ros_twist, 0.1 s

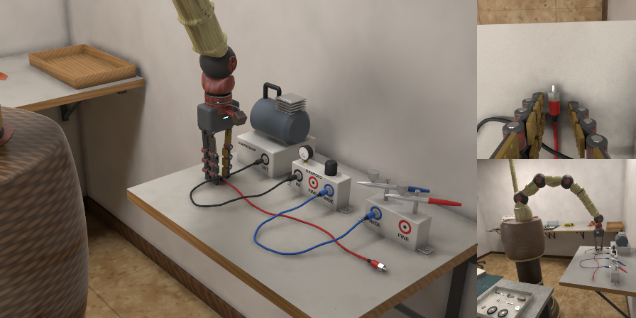R 689 -127 21, 0 0 -100, 89 -45 0, 30. Base. Camera -552 -686 686, 84 34 -42, 38 -92 0

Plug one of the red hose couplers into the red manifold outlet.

twist: {linear: {x: 0.002, y: 0.002, z: 0.005}, angular: {x: 0.01, y: -0.02, z: 0.00}}
gripper: {position: 0.020}
cmd_vel: {linear: {x: 0.000, y: 0.000}, angular: {z: 0.00}}
